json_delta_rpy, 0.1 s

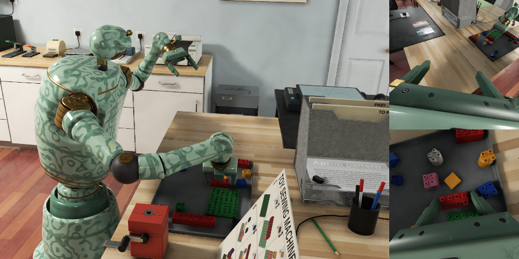R 626 -203 26, 0 50 -87, 100 0 0, 78. L 415 379 263, 67 -48 -56, -64 -76 -11, 110. Base. Camera 677 -1387 720, -11 91 -39, 99 13 2

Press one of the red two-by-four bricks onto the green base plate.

{"right": {"position": {"x": -0.7, "y": -0.7, "z": 1.1}}}
